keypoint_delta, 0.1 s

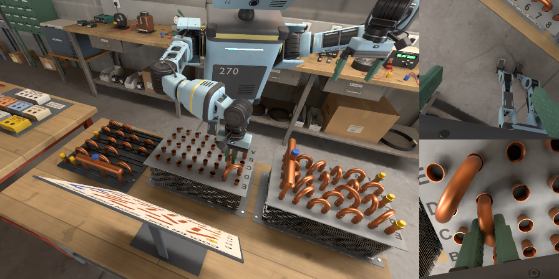R 102 530 477, 0 100 0, -94 0 34, 14. L 508 264 637, 0 100 0, -100 0 -4, 110. Base. Camera 705, 3 67 74, 100 -5 0

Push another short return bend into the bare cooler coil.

R500503500487500505513500496 L500500500 B500500500
